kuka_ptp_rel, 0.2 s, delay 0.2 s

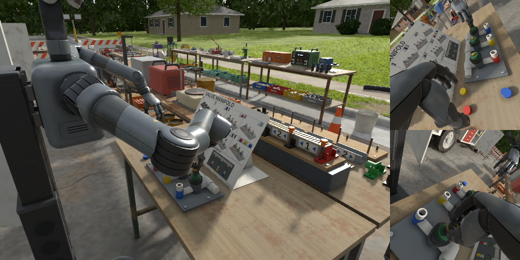R joints 32 69 -46 116 102 -65 -63, 445 -178 142, 0 -1 -100, -22 98 -1, 19, tips 16 33 123, 25 68 125, 6 71 124, -13 40 65. L joints 53 102 -71 123 121 -37 -48, 462 297 205, 0 0 -100, -45 89 0, 69, tips 17 -4 124, 27 -89 125, 6 -90 125, -13 -40 66. Torso joints 768. Base. Camera -14 -903 665, 49 78 -39, 85 -53 0

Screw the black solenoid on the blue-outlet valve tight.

R: PTP_REL {A1 -9.68, A2 -0.12, A3 3.33, A4 5.70, A5 -23.73, A6 4.82, A7 30.24}
R: GRIP(3.4)
R: SET_middle({middle_x 0.0, middle_y -1.1, middle_z 0.1})
R: SET_ring({ring_x 0.0, ring_y 0.0, ring_z -1.3})
L: PTP_REL {A1 0.02, A2 0.03, A3 -0.01, A4 0.13, A5 -0.16, A6 0.06, A7 0.18}
L: GRIP(68.8)
